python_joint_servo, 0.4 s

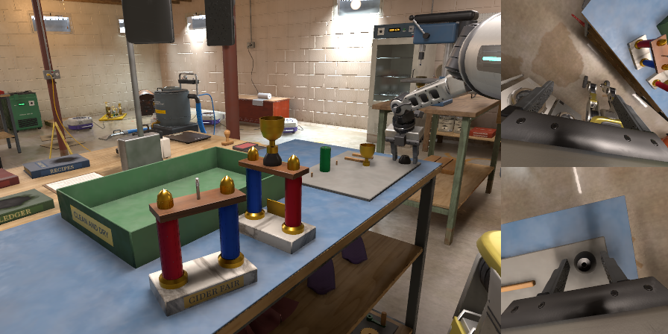R joints 109 117 -128 58 -107 61 -108, 36 -791 876, -17 -29 -94, -87 50 0, 58. L joints 138 54 -108 95 -61 109 -139, 395 289 1262, 0 0 -100, 0 -100 0, 110. Torso joints 476. Base. Camera 316 516 1245, 19 -93 -30, -98 -19 -3
right.servo_j([1.907, 2.039, -2.227, 1.010, -1.864, 1.058, -1.884])
right.gripper.move(0.058)
left.servo_j([2.409, 0.945, -1.884, 1.651, -1.058, 1.907, -2.424])
left.gripper.move(0.110)
torso.move(0.476)
base.move(0.000, 0.000, 0.000)

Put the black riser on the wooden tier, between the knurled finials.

right.gripper.move(0.029)
